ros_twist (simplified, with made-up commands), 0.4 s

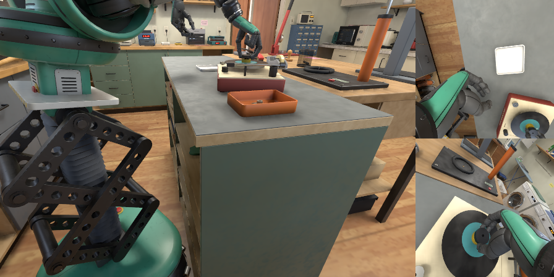R 598 -181 967, -1 1 -100, 53 -85 -1, 31, tips 13 22 124, 24 69 125, 5 68 125, -10 43 56, -22 42 51. L 586 132 1051, 0 -82 -58, 0 -58 82, 14, tips 15 -32 125, 24 -61 125, 6 -61 125, -10 -40 66, -21 -39 60. Base. Camera -157 -677 1057, 65 60 -47, 69 -73 1

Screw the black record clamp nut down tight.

right_twist: {linear: {x: 0.001, y: 0.001, z: 0.003}, angular: {x: -0.01, y: -0.02, z: -1.92}}
right_gripper: {position: 0.016}
right_thumb: {thumb_x: 0.000, thumb_y: 0.000, thumb_z: 0.000}
right_index: {index_x: 0.000, index_y: 0.000, index_z: 0.000}
right_middle: {middle_x: 0.000, middle_y: 0.000, middle_z: 0.000}
right_ring: {ring_x: 0.000, ring_y: 0.000, ring_z: 0.000}
right_little: {little_x: 0.000, little_y: 0.000, little_z: 0.000}
left_twist: {linear: {x: 0.000, y: 0.000, z: 0.000}, angular: {x: 0.00, y: 0.00, z: 0.00}}
left_gripper: {position: 0.014}
left_thumb: {thumb_x: 0.000, thumb_y: 0.000, thumb_z: 0.000}
left_index: {index_x: 0.000, index_y: 0.000, index_z: 0.000}
left_middle: {middle_x: 0.000, middle_y: 0.000, middle_z: 0.000}
left_ring: {ring_x: 0.000, ring_y: 0.000, ring_z: 0.000}
left_little: {little_x: 0.000, little_y: 0.000, little_z: 0.000}
cmd_vel: {linear: {x: 0.000, y: 0.000}, angular: {z: 0.000}}
